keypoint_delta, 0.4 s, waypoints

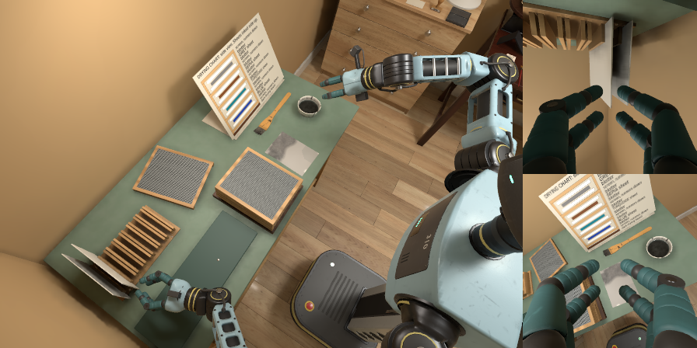R 234 681 639, -53 74 41, 80 29 52, 24, tips 18 -20 131, 19 20 131, -19 19 131, -19 -20 132. L -292 908 93, -96 17 20, -20 0 -98, 16, tips 18 16 131, 19 -16 131, -19 -16 131, -19 16 131. Base. Camera 1853, 3 89 45, 100 -4 0

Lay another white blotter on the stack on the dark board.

R500500501497499497504502502t500500500i500500500m500500500r500500500 L498503493500501500500502500t500499500i500501500m500500500r500500500 B500500500
